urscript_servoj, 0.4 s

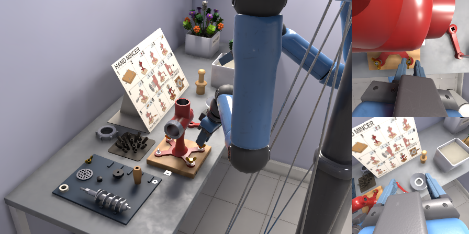R joints -18 -25 143 -13 -73 16, 413 -160 281, 73 0 -68, 0 -100 0, 78. L joints -42 -21 113 -16 -78 53, 324 76 70, 36 5 -93, 15 -99 1, 23. Torso joints 845. Base. Camera -384 931 901, 58 -59 -55, -71 -71 1
servoj([-0.3127, -0.4325, 2.5024, -0.2337, -1.2771, 0.2846]) # right
rq_move(44) # right
servoj([-0.7393, -0.3686, 1.9673, -0.2853, -1.3612, 0.9183]) # left
rq_move(192) # left
set_torso([0.845])
set_base([0.000, 0.000, 0.0000])

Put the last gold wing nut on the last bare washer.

servoj([-0.3115, -0.4313, 2.5012, -0.2326, -1.2774, 0.2835]) # right
servoj([-0.5873, -0.3047, 2.0638, 0.0916, -1.4513, 0.4165]) # left
rq_move(182) # left
